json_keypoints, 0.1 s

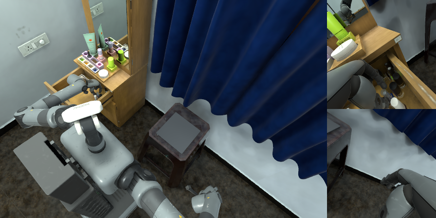R 338 -469 132, 0 0 -100, 97 -25 0, 96, tips 17 -13 122, 29 106 123, 6 107 125, -18 107 121. L 355 509 69, 1 -11 -99, -100 -4 -1, 7, tips 17 -30 124, 25 -63 125, 6 -44 75, -13 -40 66. Base. Camera -47 -330 1365, 43 28 -86, 68 -72 11
{"right": {"points": [338.8, -469.3, 251.8, 282.2, -454.4, 132.1, 394.5, -483.3, 131.5], "thumb": [16.8, -12.7, 121.9], "index": [29.1, 106.0, 123.5], "middle": [5.6, 107.0, 124.6], "ring": [-18.0, 106.8, 121.1]}, "left": {"points": [353.4, 522.5, 187.8, 341.2, 508.7, 68.4, 368.2, 509.6, 68.6], "thumb": [16.6, -30.0, 123.5], "index": [24.9, -63.0, 125.0], "middle": [5.6, -43.9, 74.8], "ring": [-13.1, -40.3, 66.2]}, "base": [0.0, 0.0, 0.000]}

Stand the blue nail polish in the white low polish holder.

{"left": {"points": [353.4, 522.5, 187.9, 344.1, 508.8, 68.5, 365.3, 509.6, 68.7], "thumb": [16.8, -33.3, 123.5], "index": [23.9, -58.0, 125.0], "middle": [5.6, -43.9, 75.0], "ring": [-13.3, -40.2, 66.1]}}
